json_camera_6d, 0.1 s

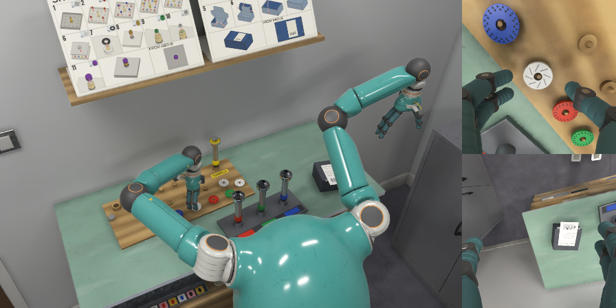R 576 -86 1540, 1 74 67, -96 18 -19, 126, tips 0 -75 146, 12 74 147, -12 74 147. L -140 179 1770, 0 74 67, 14 -66 74, 59, tips 0 39 146, 12 -37 146, -12 -37 147. Base. Camera 1376, -1 -74 -67
{"right": {"position": [0.576, -0.086, 1.540], "rotation": [0.262, 0.645, -0.717, -0.965, 0.183, -0.188], "gripper": 0.126, "thumb": [0.000, -0.075, 0.146], "index": [0.012, 0.074, 0.147], "middle": [-0.012, 0.074, 0.147]}, "left": {"position": [-0.140, 0.179, 1.770], "rotation": [-0.990, -0.091, 0.108, 0.141, -0.662, 0.736], "gripper": 0.059, "thumb": [0.000, 0.039, 0.146], "index": [0.012, -0.037, 0.146], "middle": [-0.012, -0.037, 0.147]}, "base": [0.000, 0.000, 0.000]}

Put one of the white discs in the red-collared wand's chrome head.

{"right": {"position": [0.576, -0.086, 1.541], "rotation": [0.262, 0.645, -0.718, -0.965, 0.183, -0.188], "gripper": 0.126, "thumb": [0.000, -0.075, 0.146], "index": [0.012, 0.074, 0.147], "middle": [-0.012, 0.074, 0.147]}, "left": {"position": [-0.140, 0.193, 1.783], "rotation": [-0.990, -0.091, 0.108, 0.141, -0.661, 0.737], "gripper": 0.051, "thumb": [0.000, 0.035, 0.145], "index": [0.012, -0.035, 0.146], "middle": [-0.012, -0.035, 0.146]}, "base": [0.000, 0.000, 0.000]}
